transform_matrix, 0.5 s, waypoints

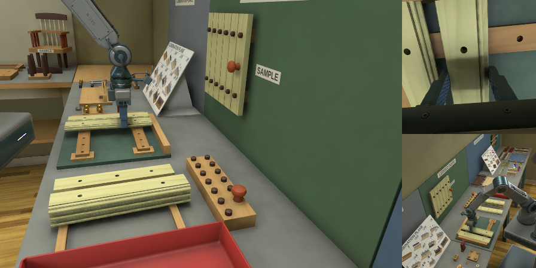R 428 297 859, 0 0 -100, 21 -98 0, 55. Base. Camera 581 -661 1212, 11 92 -38, 99 -10 5
matrix: 0.977 0.215 -0.004 0.428 0.215 -0.977 0.003 0.297 -0.003 -0.004 -1.000 0.859; gripper: 0.055
base: 0.000 0.000 0.000

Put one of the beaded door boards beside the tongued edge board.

matrix: 0.975 0.224 -0.006 0.432 0.224 -0.975 0.001 0.302 -0.005 -0.002 -1.000 0.854; gripper: 0.065
